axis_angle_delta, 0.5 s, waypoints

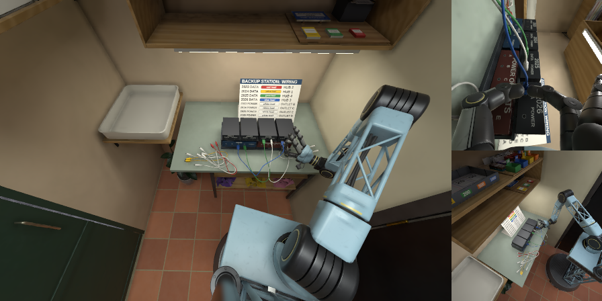R 652 46 106, 35 94 0, 1 0 100, 3, tips 0 -16 158, 30 126 155, 0 10 159, -30 126 156. Base. Camera 8 223 896, 53 16 -83, 28 -96 0

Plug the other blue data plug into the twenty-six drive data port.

position: 0.9 0.3 -0.1; rotation: 0.22 -0.96 0.17 0.5; gripper: 0.0; thumb: 0.0 1.7 -1.2; middle: 0.0 -2.6 -1.9; ring: 0.0 0.0 0.0
base: 0.0 0.0 0.0
